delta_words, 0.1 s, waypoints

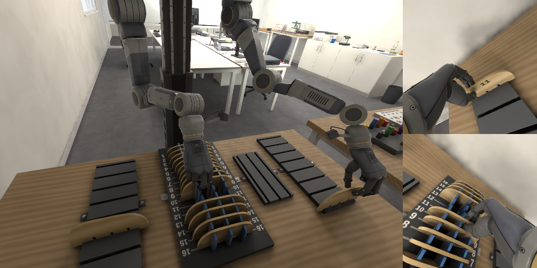R 31 441 373, 2 100 1, 29 0 -96, 1, tips 15 38 124, 24 53 126, 7 54 125, -10 43 56, -22 41 51. L 518 450 376, 2 100 -5, -32 6 94, 13, tips 15 -33 124, 24 -61 125, 6 -61 125, -10 -40 66, -21 -39 60. Base. Camera 517, 4 58 82, 100 -6 0

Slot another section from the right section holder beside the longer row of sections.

R away 1 tipright 1 close 1t501500500i500499500m500499500r500500500l501499501 L right 0 tipaway 0 close 5t500497500i500503500m500503500r500499500l500500499 B500500500
